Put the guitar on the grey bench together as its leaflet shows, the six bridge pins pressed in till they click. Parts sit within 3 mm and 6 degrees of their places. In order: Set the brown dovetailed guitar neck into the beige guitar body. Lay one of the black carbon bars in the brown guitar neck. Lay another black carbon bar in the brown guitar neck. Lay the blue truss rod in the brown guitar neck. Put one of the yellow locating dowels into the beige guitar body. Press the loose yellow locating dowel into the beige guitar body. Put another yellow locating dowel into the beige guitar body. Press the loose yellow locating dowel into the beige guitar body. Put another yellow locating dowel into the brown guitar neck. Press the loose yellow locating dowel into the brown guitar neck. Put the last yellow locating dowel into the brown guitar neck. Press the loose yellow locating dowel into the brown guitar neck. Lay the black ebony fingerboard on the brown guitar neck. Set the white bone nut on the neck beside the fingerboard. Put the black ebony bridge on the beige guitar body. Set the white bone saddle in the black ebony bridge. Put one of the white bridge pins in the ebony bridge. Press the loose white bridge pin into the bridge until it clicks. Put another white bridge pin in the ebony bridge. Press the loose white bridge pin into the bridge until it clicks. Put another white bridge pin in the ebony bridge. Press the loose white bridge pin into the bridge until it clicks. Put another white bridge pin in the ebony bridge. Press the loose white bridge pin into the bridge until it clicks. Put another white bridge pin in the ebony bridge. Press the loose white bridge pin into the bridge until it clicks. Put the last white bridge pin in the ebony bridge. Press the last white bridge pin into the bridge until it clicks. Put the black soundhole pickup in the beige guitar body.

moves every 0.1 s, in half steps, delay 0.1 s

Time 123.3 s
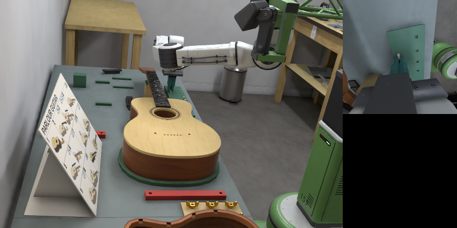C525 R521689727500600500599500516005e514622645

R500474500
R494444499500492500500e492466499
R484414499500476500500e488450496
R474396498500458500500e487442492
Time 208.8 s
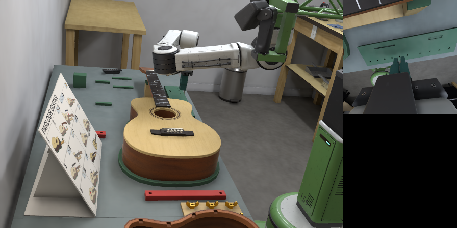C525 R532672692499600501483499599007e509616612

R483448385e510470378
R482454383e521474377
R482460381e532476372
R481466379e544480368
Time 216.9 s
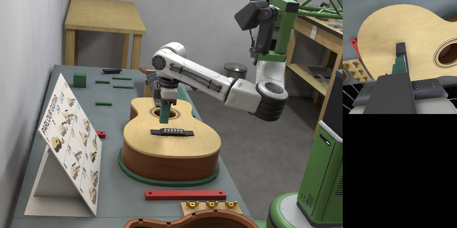C525 R511656564500600500483500599000e583612526

hold
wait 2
Re498524504
hold
hold
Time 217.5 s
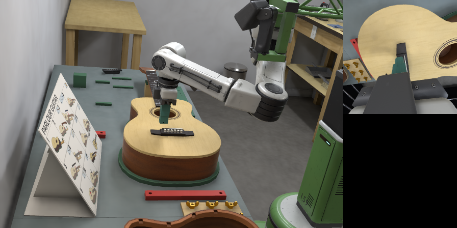C525 R511656564500600500484500599000e583615526

hold
hold
B500499500
B501492500
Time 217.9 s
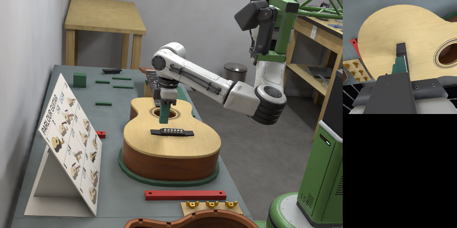C525 R511656564500600500483500599000e583615527

B504482500
B506471500
B507460500
B509452500
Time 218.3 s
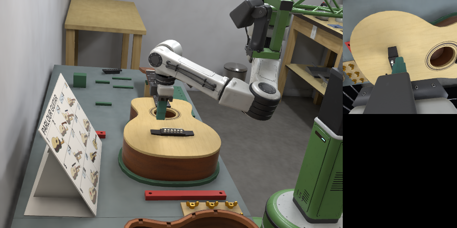C525 R507656575500600500483500599000e579615538

B511445500
R500500500 B511441500
B511438500
B512437500
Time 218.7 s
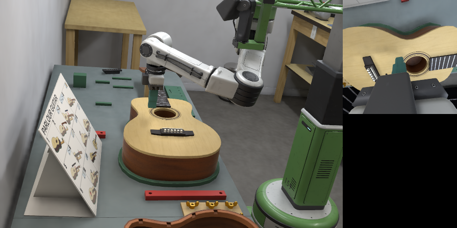C525 R498656600500600500483500599000e570615563

B512438500
B511442500
B510449500
B508457500
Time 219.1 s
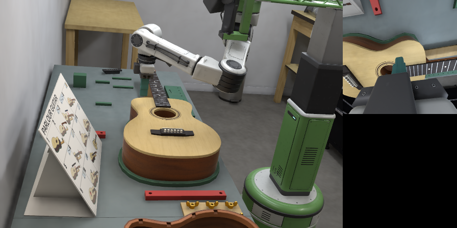C525 R489656625500600500483500599000e560614587

B506465500
B505475500
B503487500
hold
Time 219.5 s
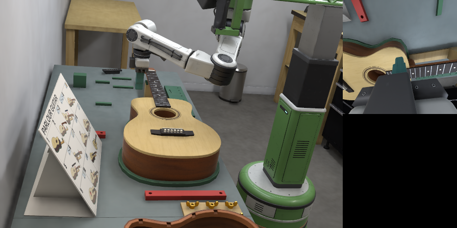C525 R485656636500600500483500599000e556614598

hold
hold
hold
R492502530500498500540e478476501
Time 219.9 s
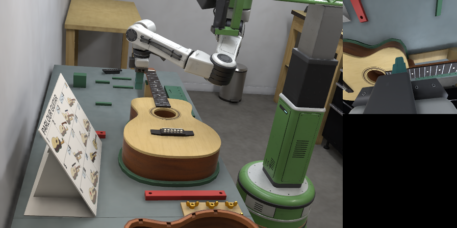C525 R485656635500600500483500599000e556614598

R482506564500496500540e455472505
R472510596500496500540e427490517
R467514613500494500540e406504530
R464516623500494500536
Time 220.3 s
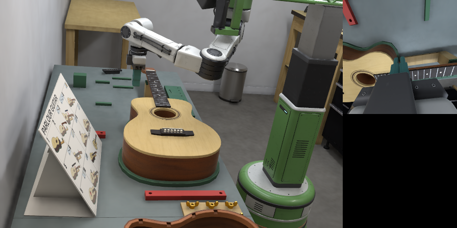C525 R480658653500600499480501598015e542611601

R465514625500494500500
R465512625501492502500
R463514624501492502500e398510567
R463514624500494500500e401504572
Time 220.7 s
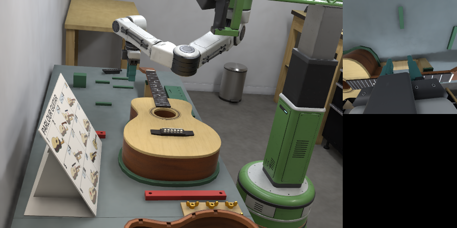C525 R472661679500600499475501597042e520614613

R464514623500494500500e403506585
R464514623501494502500e413510588
R464514623501494502500e421510592
R464514623503494500500e427504598
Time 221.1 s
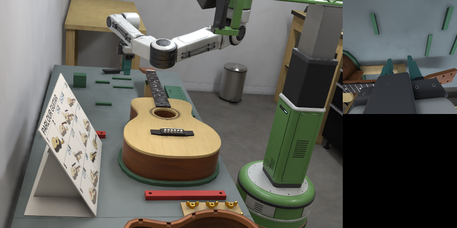C525 R465665705500600499471501596042e501616632

R464514623500492500500e433502603
R464514623500492500500e441502607
R464514626501494502500e448502614
R463514624501494502500e457500616
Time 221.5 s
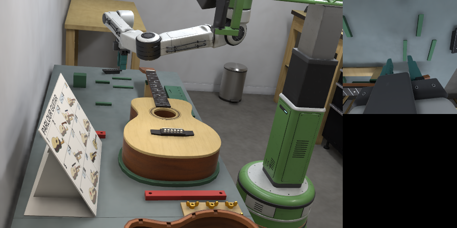C525 R457668731501600500466501594042e488616656

R463514621501494502500e465498620
R463518621501494502500e475500620
R463522621501494502500e484500624
R463528621501494502500e492498631
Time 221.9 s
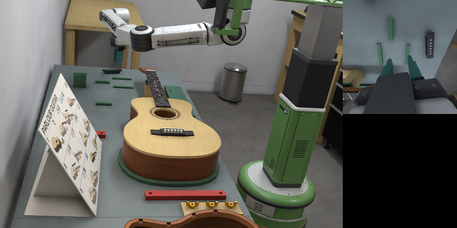C525 R450672757501600500461501592042e482616682

R464528616501494502500e503504630
R471522594501494502500
R477518568501496502500
R485508535
